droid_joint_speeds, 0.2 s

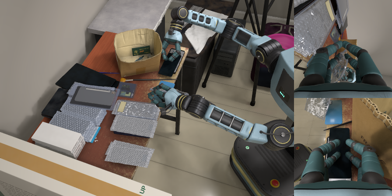R joints -8 75 38 88 112 -87 42, 465 -474 40, 54 54 -64, 70 -71 0, 12, tips 18 -14 131, 19 14 131, -19 14 131, -19 -14 131. L joints 88 -13 -66 39 -87 32 -30, 646 -248 103, 45 -85 -28, 3 -29 96, 0, tips 19 4 132, 19 -7 133, -19 -8 134, -19 9 132. Torso joints 367. Camera 990 575 1127, -23 -61 -76, -91 41 -5

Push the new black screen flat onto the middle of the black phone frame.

[0.01, 0.02, -0.03, -0.05, 0.05, -0.03, -0.06, 0.90, 0.000, 0.000, 0.000, 0.000, 0.000, 0.000, 0.000, 0.000, 0.000, 0.000, 0.000, 0.000, 0.00, 0.00, 0.00, 0.00, 0.00, 0.00, 0.00, 1.00, 0.000, 0.000, 0.000, 0.000, 0.000, 0.000, 0.000, 0.000, 0.000, 0.000, 0.000, 0.000, 0.000]
